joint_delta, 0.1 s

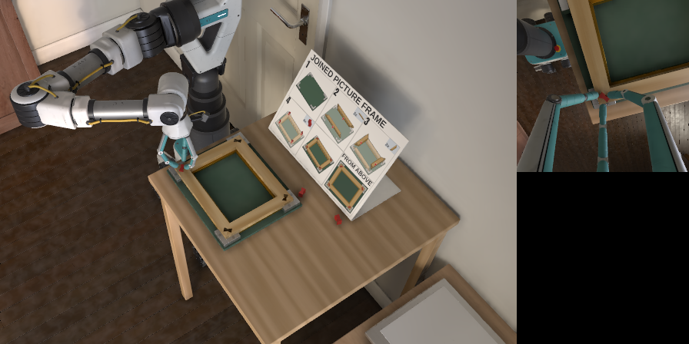R joints 112 76 -99 134 -86 93 -79, 345 -263 904, 4 -4 -100, 73 -68 5, 21, tips 0 -17 199, 15 9 199, -15 9 199. Torso joints 268. Base. Camera 1371 -647 2322, -50 32 -81, 53 85 1

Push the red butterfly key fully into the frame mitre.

R501510504476501507467502t500500500i501500500m499501500 B500500500
